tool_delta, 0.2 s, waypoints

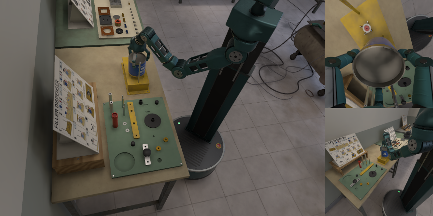R -21 1026 1117, 1 100 0, 72 -1 -69, 100, tips 0 -59 153, 50 29 152, -50 29 152. Base. Camera 1974, 11 80 59, 99 -13 0

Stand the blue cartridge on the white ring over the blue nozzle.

R501501503500500500485t500527497i465480492m535480492
